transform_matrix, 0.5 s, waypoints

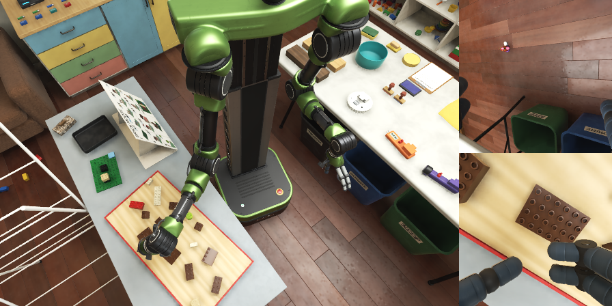R 399 -607 875, -2 -2 -100, 38 92 -3, 22, tips 0 -20 129, 12 19 130, -12 19 131. L 370 235 873, 55 3 -84, -83 -4 -55, 126, tips 0 75 145, 12 -74 147, -12 -73 147. Base. Camera 709 -360 2107, -46 13 -88, 34 94 -3
right matrix: -0.925 0.380 -0.016 0.399 0.380 0.925 -0.023 -0.607 0.006 -0.027 -1.000 0.875; gripper: 0.022; thumb: 0.000 -0.020 0.129; index: 0.012 0.019 0.130; middle: -0.012 0.019 0.131
left matrix: 0.054 -0.835 0.548 0.370 -0.999 -0.045 0.031 0.235 -0.001 -0.549 -0.836 0.873; gripper: 0.126; thumb: 0.000 0.075 0.145; index: 0.012 -0.074 0.147; middle: -0.012 -0.073 0.147
base: 0.000 0.000 0.000

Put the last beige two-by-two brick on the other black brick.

right matrix: -0.993 -0.118 0.001 0.602 -0.118 0.993 -0.018 -0.529 0.001 -0.018 -1.000 0.858; middle: -0.012 0.019 0.130
left matrix: 0.054 -0.835 0.548 0.370 -0.999 -0.045 0.030 0.235 0.000 -0.549 -0.836 0.873
